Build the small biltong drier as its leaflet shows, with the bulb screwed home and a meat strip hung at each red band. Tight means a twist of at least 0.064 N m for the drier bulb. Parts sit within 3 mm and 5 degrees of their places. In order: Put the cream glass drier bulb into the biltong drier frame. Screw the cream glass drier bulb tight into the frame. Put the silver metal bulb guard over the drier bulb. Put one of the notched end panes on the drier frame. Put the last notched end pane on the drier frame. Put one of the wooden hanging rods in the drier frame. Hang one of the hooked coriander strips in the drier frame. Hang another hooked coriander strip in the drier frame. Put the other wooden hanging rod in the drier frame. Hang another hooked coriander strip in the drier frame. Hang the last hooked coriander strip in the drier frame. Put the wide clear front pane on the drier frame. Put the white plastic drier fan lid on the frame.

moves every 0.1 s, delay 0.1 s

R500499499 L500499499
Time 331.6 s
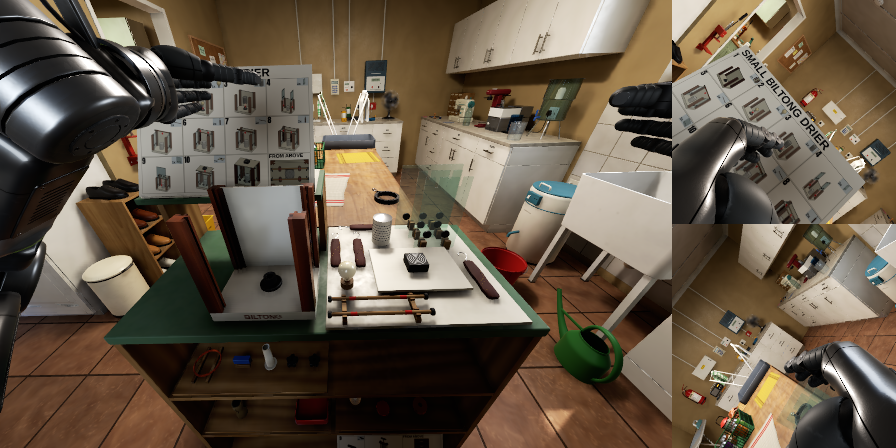C530 R571504310440498580580504560096t515488623i521606624m504606625r487607622l472604602e628564243 L459495345556504583583508444096t515512623i521394624m504394625r487393622l472396602e392544296 E512524

R500497498 L500497498
R499491497e500492496 L499491497e508503507
R499484497501500500500e500484493 L499483496501500500500e514502510
R499477497e500477490 L499477497e517498511
R500474497e499475493 L499474497e518493509
R500469497e498472495 L499470498e519489508
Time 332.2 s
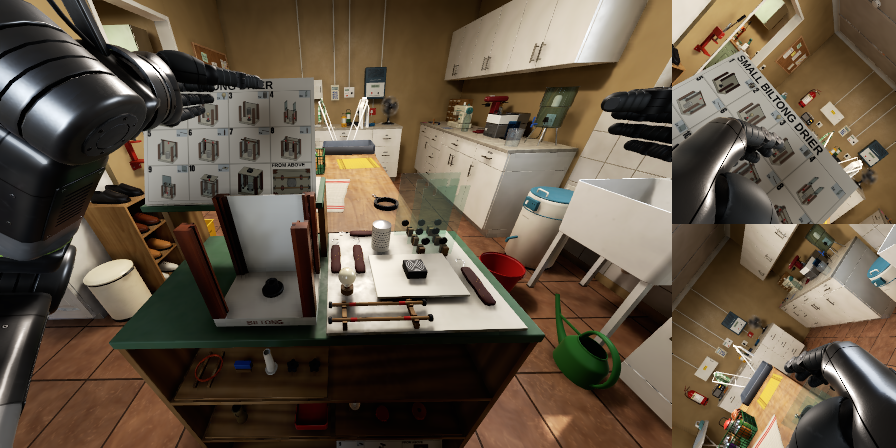C529 R571504312440497580580503560096t515488623i521606624m504606625r487607622l472604602e629564243 L459495346556504583582508444096t515512623i521394624m504394625r487393622l472396602e397549302 E512524

R499471499e498473495 L500472499e516487506
R499475500e498475494 L500475500e513487503
R499476500e499476493 L500476500e511486502
R500476499e499476494 L500476500e511486501
R500476500e499476494 L500476500e511485502
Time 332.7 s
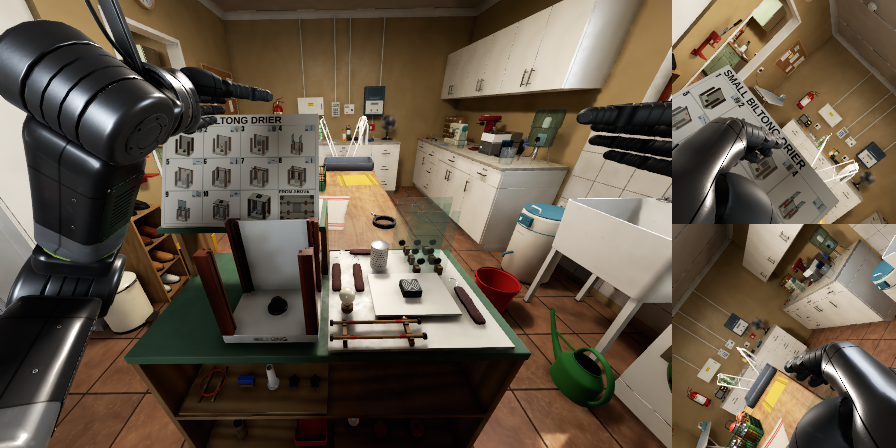C527 R573504318440497580580503560096t515488623i521606624m504606625r487607622l472604602e629564247 L460495352556504583582508444096t515512623i521394624m504394625r487393622l472396602e405556311 E512524

R500477500e499477495 L500477500e511486502
R500478500e499478497 L499478500e512487502
R500480500e499481497 L499480500e511488502
R499480500e499481498 L500481500e511489502
R499481500e499481497 L500481500e511488502
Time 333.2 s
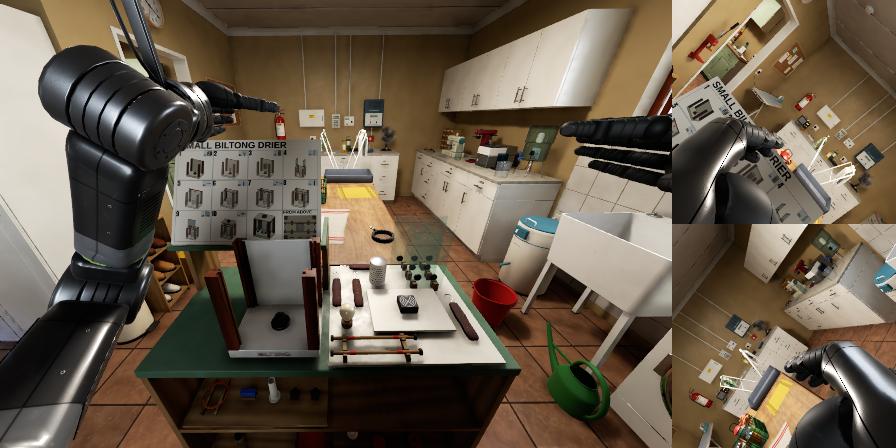C525 R574505322441497580580503559096t515488623i521606624m504606625r487607622l472604602e629564249 L461496356556504583582508444096t515512623i521394624m504394625r487393622l472396602e411560315 E512524

R499481500e499481497 L500481500e512489502
R500479500e499478497 L499478500e516488503
R500477500e499477497 L499477500e519488504
R500479500e500478497 L500479500e521490504
R500484500499500500500e501481495 L500484500e521494504
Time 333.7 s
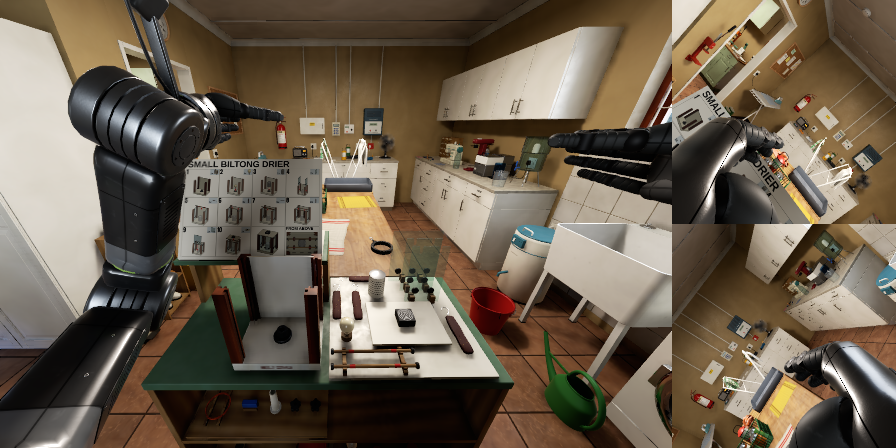C524 R574507325441497580580503560096t515488623i521606624m504606625r487607622l472604602e629565250 L462498359556504583582508444096t515512623i521394624m504394625r487393622l472396602e420566320 E512524

R499489499e501487496 L500490500e523500504
Le519504503
L499499499
hold
hold
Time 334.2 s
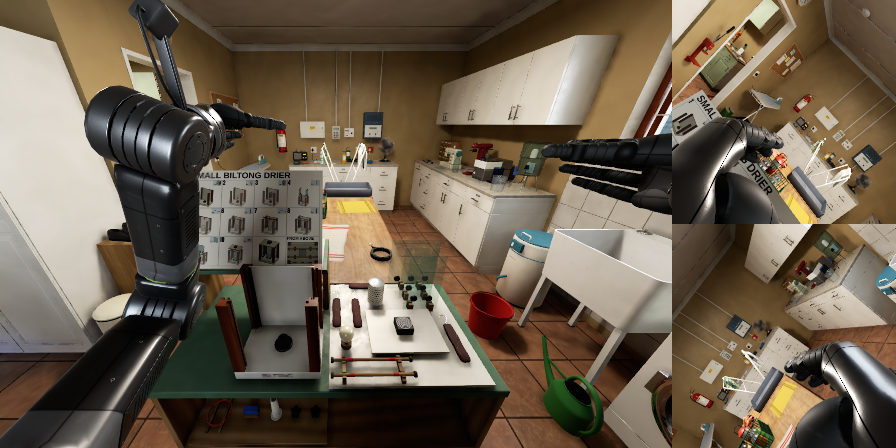C523 R574509326441498580580504559096t515488623i521606624m504606625r487607622l472604602e630567249 L462500360556504583582508444096t515512623i521394624m504394625r487393622l472396602e427572321 E512524

hold
hold
R498500500500499501500 L499498499499500500500
R493502502499496504500
R486505504497491509500e499502501
R478508506496487514500e501502498
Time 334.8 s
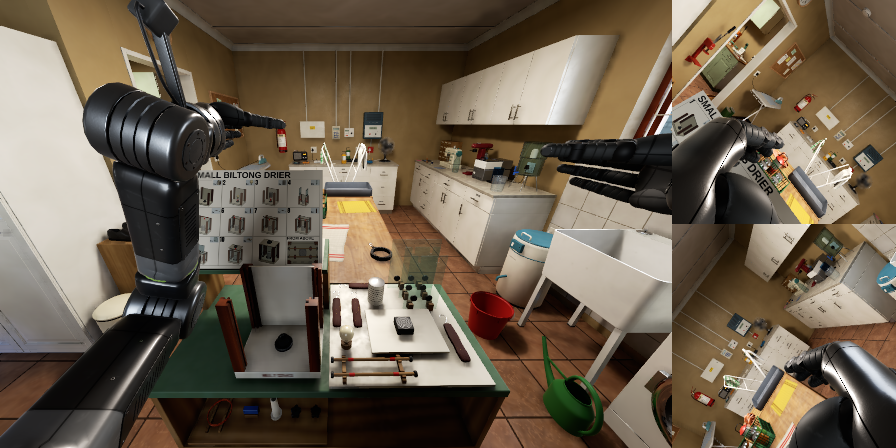C523 R573509326438497578578507562096t515488623i521606624m504606625r487607622l472604602e629567250 L462500360556505583582508444096t515512623i521394624m504394625r487393622l472396602e427571321 E512524

R473511507493483520500e501501497
R467515508490479527500e501505498
R465514507487475534500e500507499 L499499498
R464514505484474541500e500507498
R467511504480473547500e499507499
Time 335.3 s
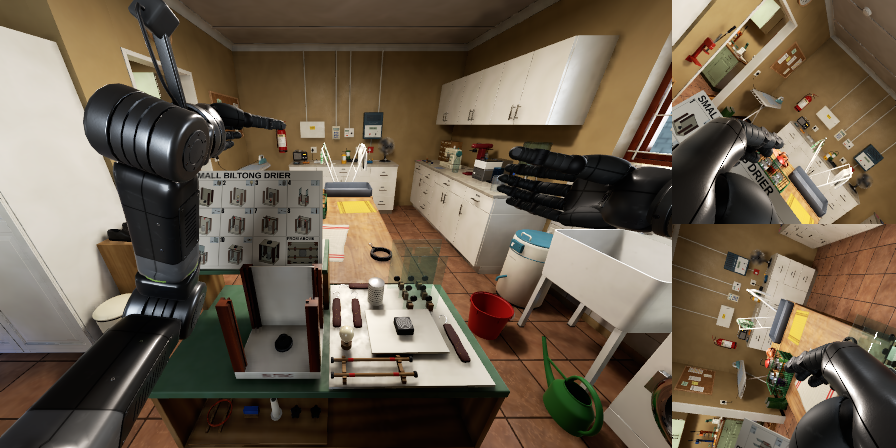C523 R558515329421477557544544578096t515488623i521606624m504606625r487607622l472604602e630570249 L462500360556505583582508444096t515512623i521394624m504394625r487393622l472396602e427572321 E512524

R473508504475474553500e500507498
R481504506472475558500e500508498
R491502510468477562500e500508498
R502502515465479566500e500509497
R514504522464481568500e499509498
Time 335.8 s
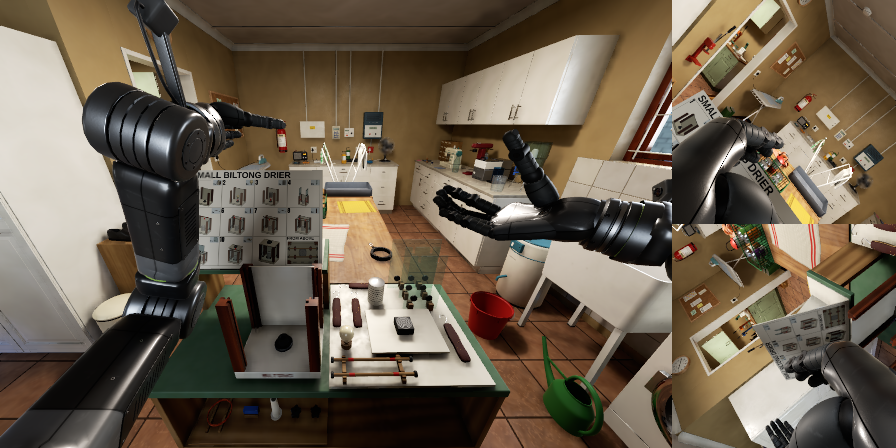C523 R550516333445433549455574550096t515488623i521606624m504606625r487607622l472604602e629573248 L462500360556505583582508444096t515512623i521394624m504394625r487393622l472396602e427571321 E512524

R525508528464485567500e499509498
R534515533465489566500
R540523535466492564500
R543531534469495561500
R544537533472498557500
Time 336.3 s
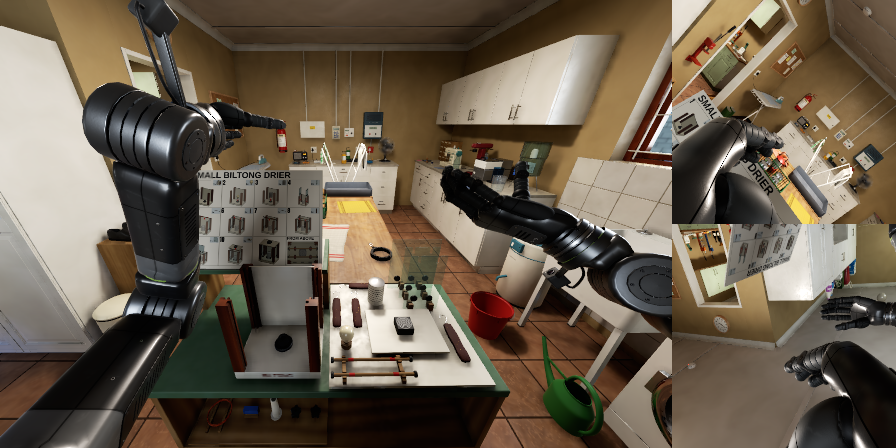C523 R566524349506444583400502508096t515488623i521606624m504606625r487607622l472604602e629578247 L462500360556505583582508444096t515512623i521394624m504394625r487393622l472396602e427571321 E512524

R542540529475501551500e500506497
R538541524479504544500e500503498
R533538517483505537500e501501497
R526534512487505529500e500502498
R519525508491504521500
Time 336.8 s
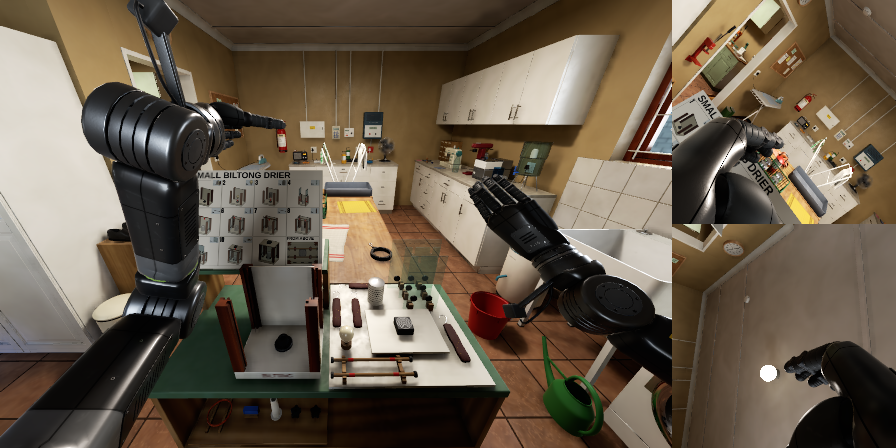C523 R586545362533494594426436523096t515488623i521606624m504606625r487607622l472604602e629580246 L462500360556505583582508444096t515512623i521394624m504394625r487393622l472396602e427571321 E512524

R511514504494503513500
R504506501
hold
hold
hold
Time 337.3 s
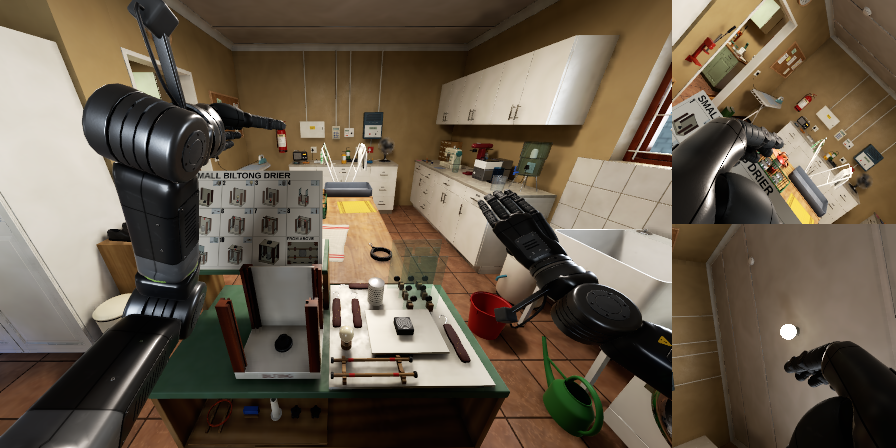C523 R591551364537507593438428530096t515488623i521606624m504606625r487607622l472604602e629581246 L462500360556505583582508444096t515512623i521394624m504394625r487393622l472396602e427572321 E512524

hold
hold
R498497498
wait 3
L499509503503502503500
L500520507505505507500
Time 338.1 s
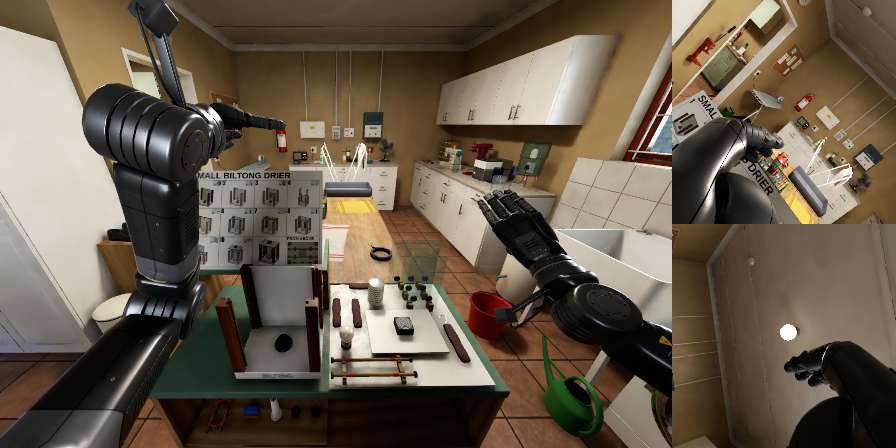C523 R590551363537507593438428530096t515488623i521606624m504606625r487607622l472604602e629581246 L462500360556505583582508444096t515512623i521394624m504394625r487393622l472396602e427573321 E512524

L502535512505507513500
L504543513504508518500
L507550513501507523500e468536478
L509551511497505525500e470525480
L510551509493503527500e475513484
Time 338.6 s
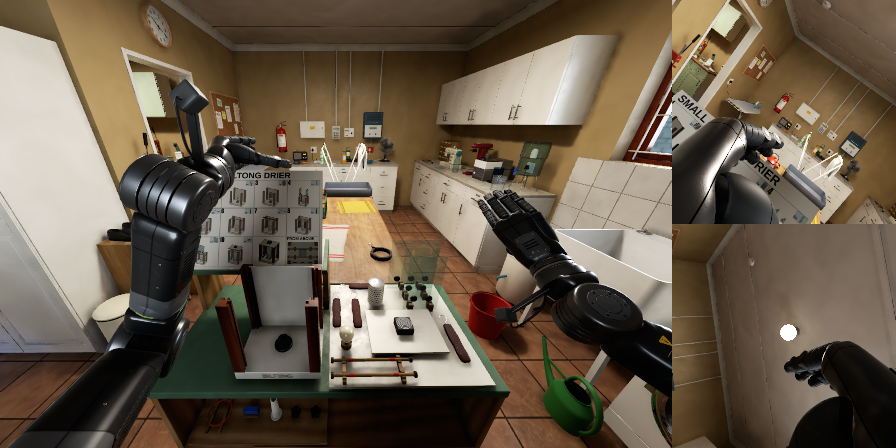C524 R590551363537507593438428530096t515488623i521606624m504606625r487607622l472604602e629581246 L465519366562517577570532436096t515512623i521394624m504394625r487393622l472396602e414590312 E512524

R500498498 L511550508491501527500e481506488
L512550509490500527500e486502492
L511548508490499524500e493501496
L508539507492499519500e496501498
L505528504495499513500
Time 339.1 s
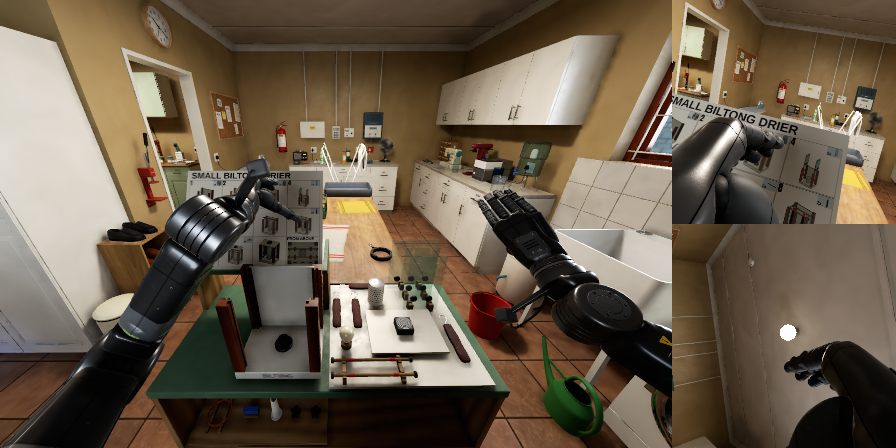C523 R590551363537507593438428530096t515488623i521606624m504606625r487607622l472604602e629581246 L470545370548551571553548430096t515512623i521394624m504394625r487393622l472396602e408592309 E512524

L502514502497499507500
hold
hold
hold
hold
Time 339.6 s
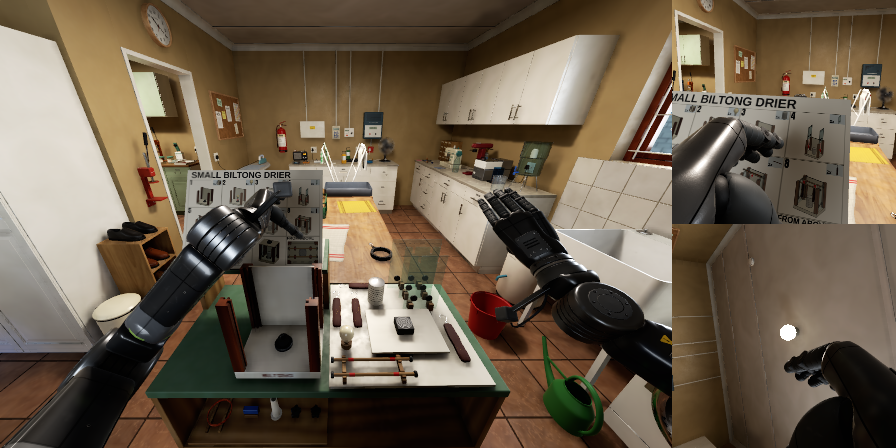C523 R590550363537507593438428530096t515488623i521606624m504606625r487607622l472604602e629580246 L471550372543558569549550428096t515512623i521394624m504394625r487393622l472396602e408592309 E512524

hold
L499497498
hold
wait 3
B500495503
B500487509
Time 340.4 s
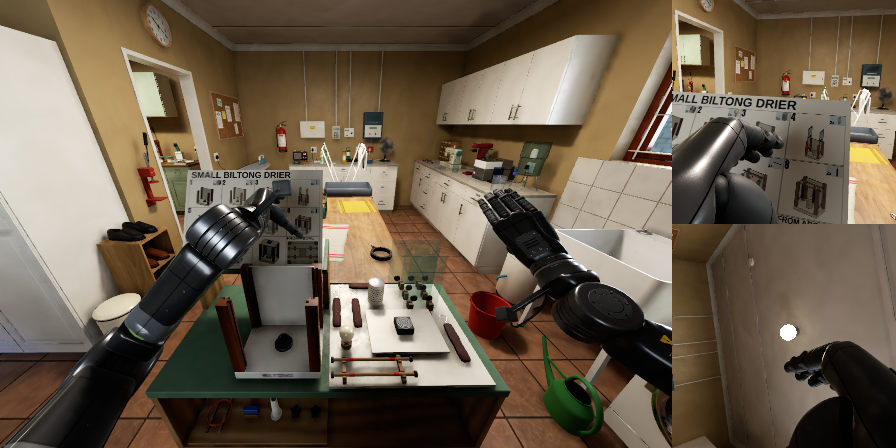C523 R590550363537507593438428530096t515488623i521606624m504606625r487607622l472604602e629580246 L470550371543558569549550428096t515512623i521394624m504394625r487393622l472396602e408592309 E512524

L501498498 B499477516
B499468521
B499459526
B499452531
B499446536
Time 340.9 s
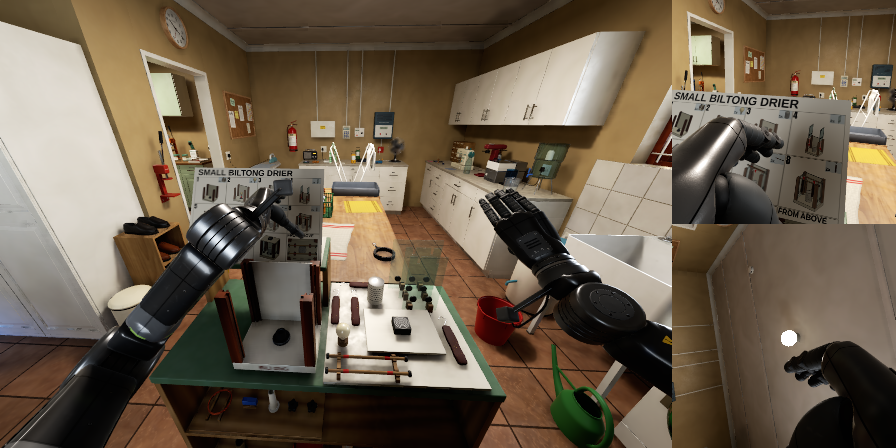C523 R591550363537507593438428530096t515488623i521606624m504606625r487607622l472604602e632580246 L471550371543558569549550428096t515512623i521394624m504394625r487393622l472396602e411591307 E512524

B499441539
B500438541
B500437542
B500436542
B499437541
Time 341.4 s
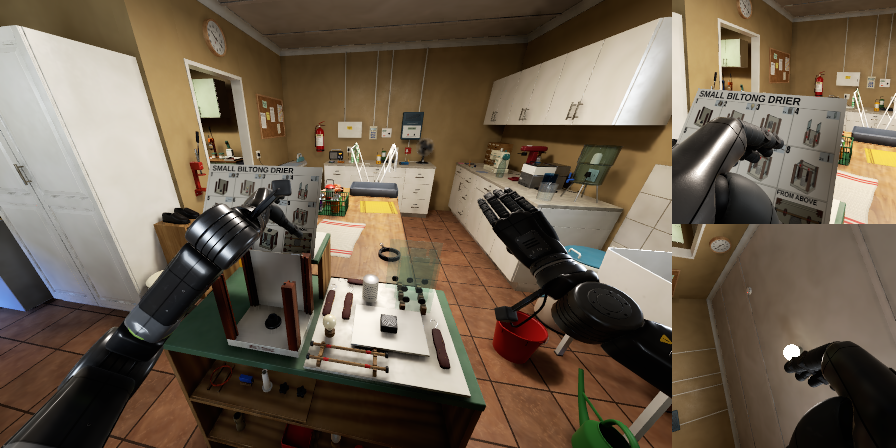C523 R590550363537507593438428530096t515488623i521606624m504606625r487607622l472604602e632580247 L470550371543558569549550428096t515512623i521394624m504394625r487393622l472396602e410592307 E512524

B499441539
B499444537
B499451533
B499458528
B500467522
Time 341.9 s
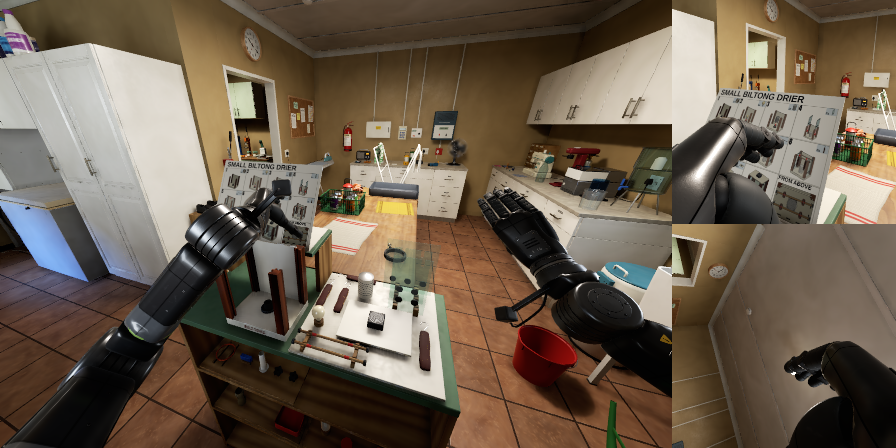C523 R590550364537507593438428530096t515488623i521606624m504606625r487607622l472604602e628580246 L470549371543558569549550428096t515512623i521394624m504394625r487393622l472396602e407592309 E512524

B500475516
B499484511
hold
hold
hold
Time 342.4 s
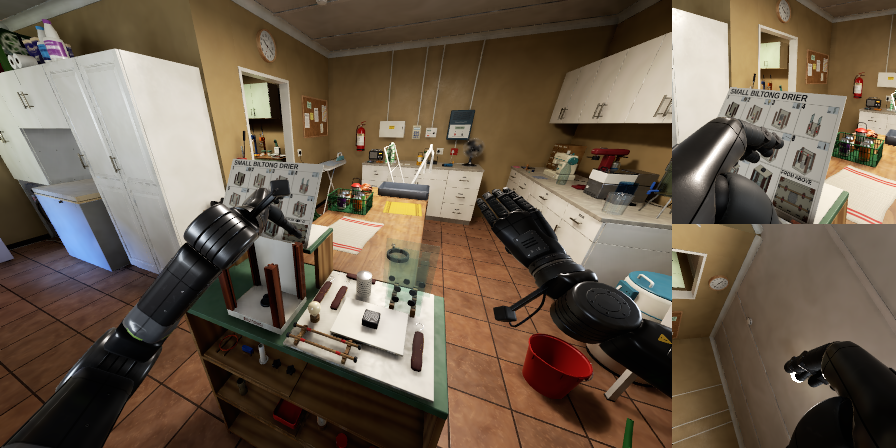C523 R589551364536507593438428530096t515488623i521606624m504606625r487607622l472604602e628580246 L470550371542558569549550428096t515512623i521394624m504394625r487393622l472396602e406592309 E512524

hold
hold
hold
hold
hold
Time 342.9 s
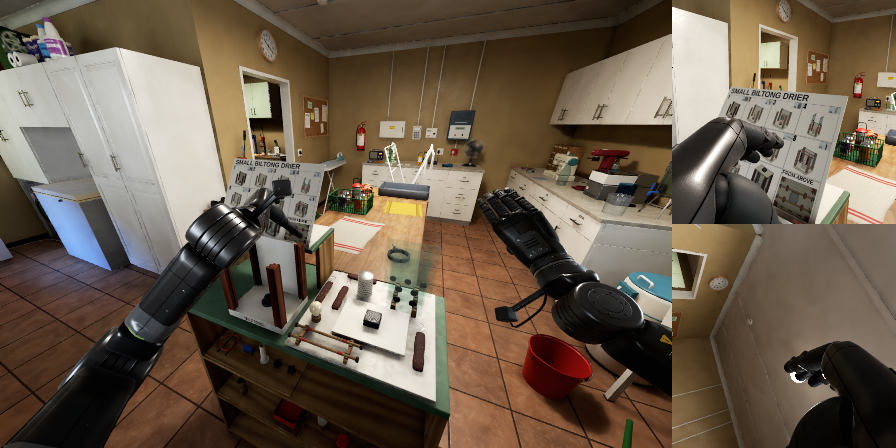C523 R590550363537507593438428530096t515488623i521606624m504606625r487607622l472604602e629580246 L470550371543558569549550428096t515512623i521394624m504394625r487393622l472396602e408592309 E512524

hold
hold
hold
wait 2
Li501500500r500511501l500502501
Li502500500m501500500r500542494l502524507
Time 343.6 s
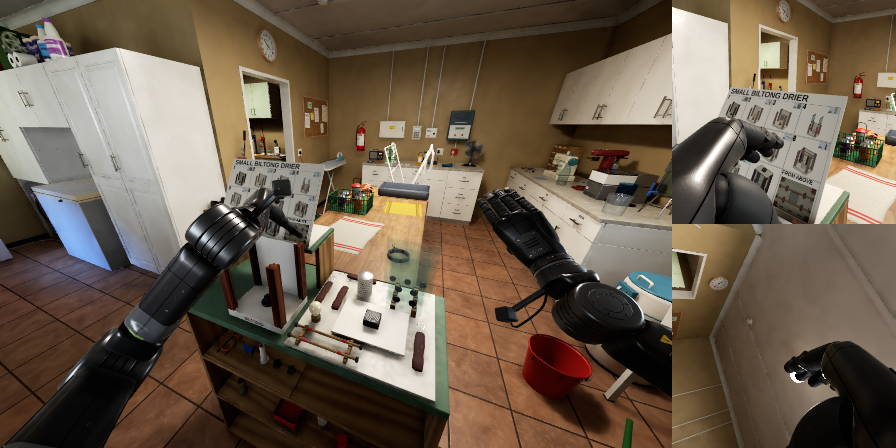C523 R590550363537507593438428530096t515488623i521606624m504606625r487607622l472604602e629580246 L470550371543558569549550428096t515512623i521394624m504394625r487393622l472396602e408592309 E512524

Lm502500500r502564467l506554496
Li502500500r503552448l507562468
Lr502525456l504538454
Lr501504479l502512463
Lr500500495l500500484
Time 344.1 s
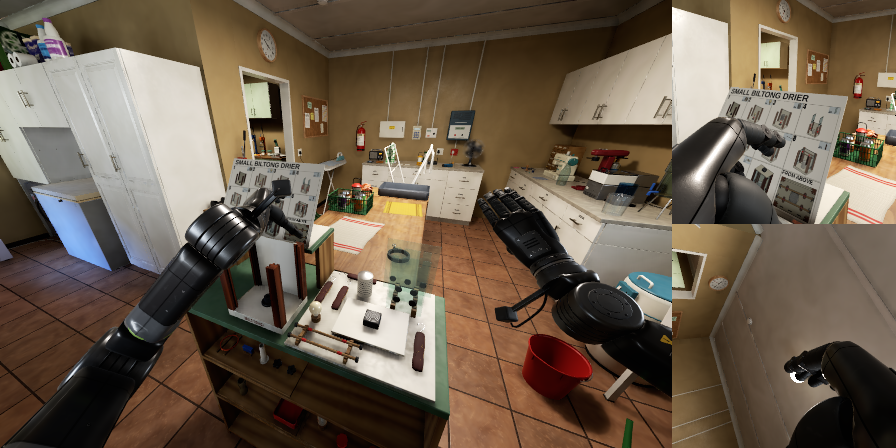C523 R590550363537507593438428530096t515488623i521606624m504606625r487607622l472604602e629580246 L470550371543558569549550428096t515512623i524395624m506394625r490461572l478462570e408592309 E512524

Li500502501r500499495l501500494
L501506499502500498500t500494501i500509501m500506500
L502517500504499495500t500489501i500514501m500512500
L506532501506497491500t500489501i500512500m500512500
L511545501506494488500t500487500i500510499m500512500
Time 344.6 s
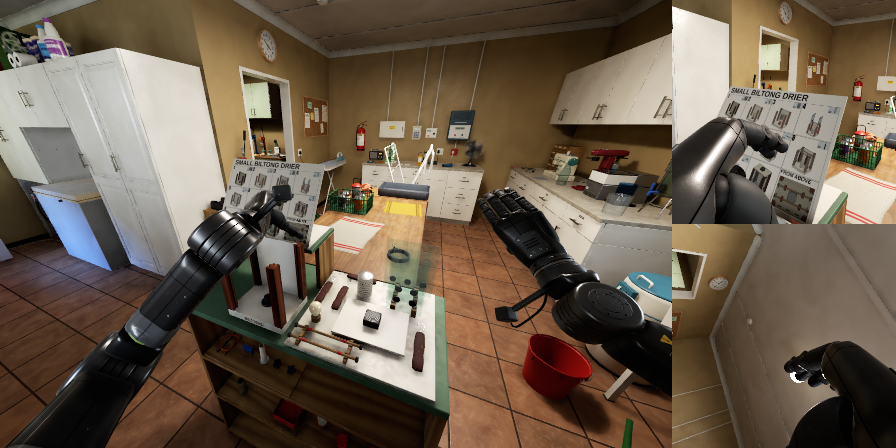C523 R590550363537507593438428530096t515488623i521606624m504606625r487607622l472604602e629580246 L471554372544554571551550430085t515504624i524406626m506402625r490460567l479461559e408598306 E512524

L516553500505491487500t500489500i500504500m500510500e516545479
L518556500503488487500t500494500i500504500m500505500e524543481
L518556500500485487500m501500500e531539483
L518557500497484487500t500492500i500506500m500503500r500500498l500500499e537536484
L516556500495482487500t500498500i500501500m500502500r500500499l500499500e541531486
